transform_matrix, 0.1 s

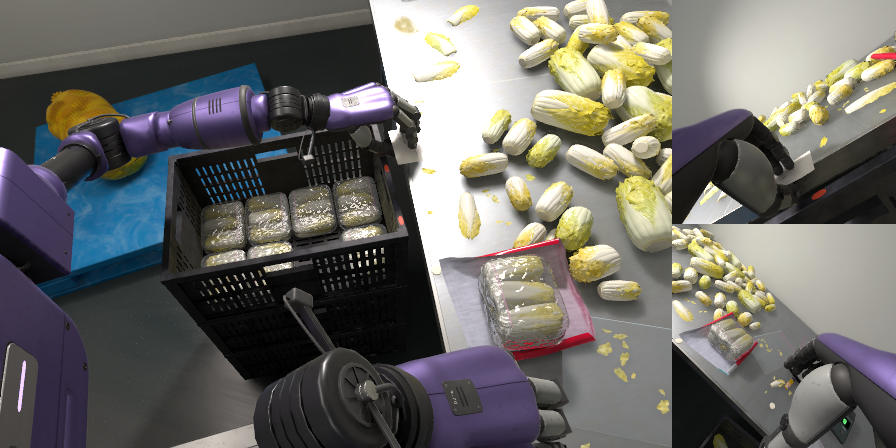R 661 -66 1114, 0 0 -100, 100 0 0, 168, tips 26 -19 216, 37 182 218, 7 183 219, -22 184 213, -49 181 180. L 838 684 831, 50 -3 -87, -87 4 -50, 31, tips 26 -52 218, 37 -107 220, 7 -111 219, -22 -103 213, -48 -110 191. Camera 540 -202 1822, 5 57 -82, 96 -25 -11
right matrix: -0.001 1.000 -0.001 0.661 1.000 0.001 -0.001 -0.066 -0.001 -0.001 -1.000 1.114; gripper: 0.168; thumb: 0.026 -0.019 0.216; index: 0.037 0.182 0.218; middle: 0.007 0.183 0.219; ring: -0.022 0.184 0.213; little: -0.049 0.181 0.180
left matrix: -0.053 -0.865 0.499 0.838 -0.999 0.043 -0.031 0.684 0.006 -0.500 -0.866 0.831; gripper: 0.031; thumb: 0.026 -0.052 0.218; index: 0.037 -0.107 0.220; middle: 0.007 -0.111 0.219; ring: -0.022 -0.103 0.213; little: -0.048 -0.110 0.191

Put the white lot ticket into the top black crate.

right matrix: 0.000 1.000 0.001 0.662 1.000 0.000 -0.001 -0.066 -0.001 0.001 -1.000 1.114; thumb: 0.026 -0.018 0.216
left matrix: -0.053 -0.862 0.504 0.835 -0.999 0.041 -0.035 0.685 0.009 -0.505 -0.863 0.829; gripper: 0.022; thumb: 0.026 -0.057 0.218; index: 0.037 -0.101 0.220; middle: 0.007 -0.106 0.219; ring: -0.022 -0.097 0.212; little: -0.048 -0.105 0.191
